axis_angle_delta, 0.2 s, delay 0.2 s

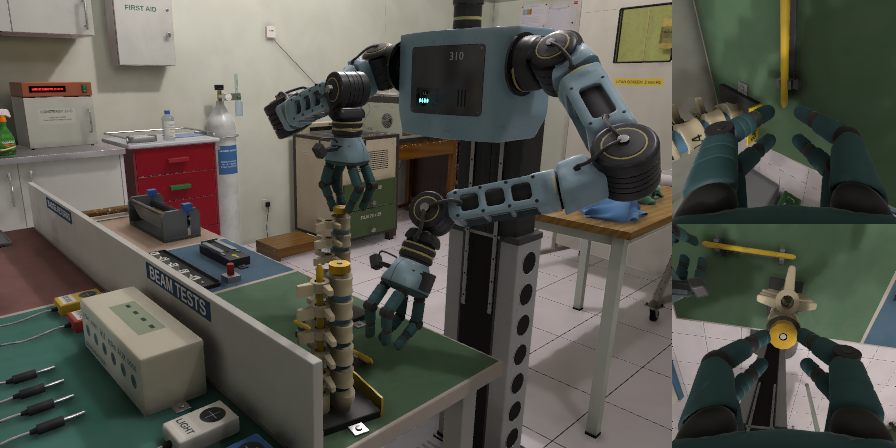R 377 -20 239, 0 0 -100, 17 -99 0, 24, tips 18 -21 130, 19 19 133, -19 27 131, -19 -27 131. L 471 193 63, 49 2 -87, -87 -4 -49, 19, tips 19 18 131, 19 -17 131, -19 -17 131, -19 17 131. Base. Camera 1064 781 484, -61 -74 -26, -77 64 0

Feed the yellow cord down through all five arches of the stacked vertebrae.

right position: 0.1 -0.3 0.0; rotation: 0.01 0.02 1.00 13.0; gripper: 2.9; thumb: 0.0 -0.3 0.0; index: 0.0 0.4 0.0; middle: 0.0 0.3 0.0; ring: 0.0 -0.3 0.0
left position: 0.0 0.0 0.0; gripper: 1.9; index: 0.0 0.0 0.0; middle: 0.0 0.0 0.0; ring: 0.0 0.0 0.0
base: 0.0 0.0 0.0
